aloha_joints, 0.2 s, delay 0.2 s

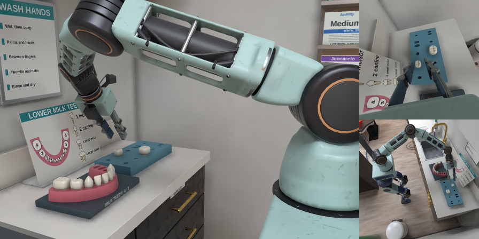R joints -18 68 -62 73 24 46 59, 640 -319 979, 6 -63 -77, -100 -9 0, 37. Torso joints 388. Base. Camera 47 504 1232, 40 -89 -21, -91 -41 -1
[-0.312, 1.184, -1.086, 1.272, 0.423, 0.803, 1.037, 0.27, 0.388, 0.000, 0.000, 0.000]

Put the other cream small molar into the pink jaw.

[-0.199, 1.308, -1.105, 1.035, 0.429, 0.952, 1.185, 0.27, 0.388, 0.000, 0.000, 0.000]
